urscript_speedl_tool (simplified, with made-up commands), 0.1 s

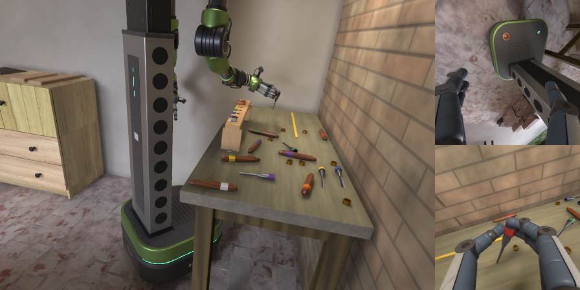R 301 238 1229, 90 29 -32, -37 13 -92, 7, tips 0 -12 144, 12 8 144, -12 18 147. L -232 492 1491, 3 92 -38, 40 -36 -84, 126, tips 0 75 145, 12 -74 147, -12 -74 147. Base. Camera 1181, 3 39 92, 100 -8 0

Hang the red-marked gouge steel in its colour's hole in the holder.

right: speedl(in_tool([0.036, -0.062, -0.210, 0.14, 0.28, -0.68]), a=5)
right: rq_move(255)
right: set_thumb([0.000, 0.000, 0.000])
right: set_index([0.000, 0.000, 0.000])
right: set_middle([0.000, 0.000, 0.000])
left: speedl(in_tool([0.000, 0.000, 0.000, 0.00, 0.00, 0.00]), a=5)
left: rq_move(0)
left: set_thumb([0.000, 0.000, 0.000])
left: set_index([0.000, 0.000, 0.000])
left: set_middle([0.000, 0.000, 0.000])
set_base([0.000, 0.000, 0.00])
